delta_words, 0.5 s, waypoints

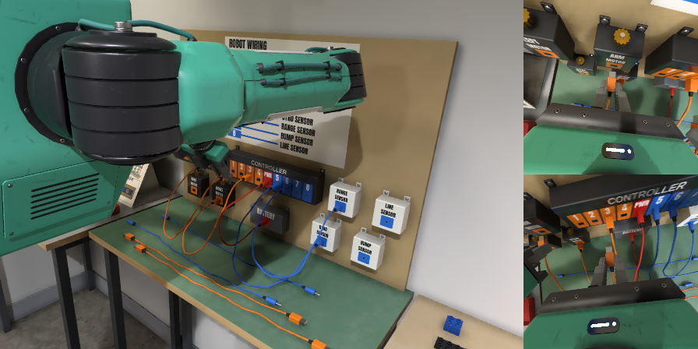R -88 363 971, 35 82 45, 79 0 -62, 15. L -174 387 1112, 36 81 46, 78 0 -62, 15. Base. Camera 1385, 2 35 94, 100 -5 0

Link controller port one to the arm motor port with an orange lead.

R right 0 close 15 L right 7 up 2 away 8 close 15
